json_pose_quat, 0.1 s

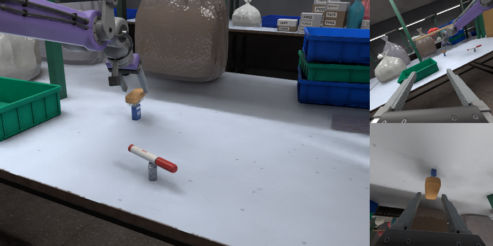R 674 -669 97, 57 -33 -76, 50 86 0, 53. L 395 24 218, 56 -83 -9, -81 -51 -29, 80. Camera -337 -491 389, 89 -29 -36, -31 -95 1
{"right": {"position": [0.674, -0.669, 0.097], "rotation": [0.338, 0.245, 0.904, -0.090], "gripper": 0.053}, "left": {"position": [0.395, 0.024, 0.218], "rotation": [0.227, 0.594, -0.437, 0.636], "gripper": 0.080}}

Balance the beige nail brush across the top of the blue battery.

{"right": {"position": [0.670, -0.666, 0.135], "gripper": 0.080}}
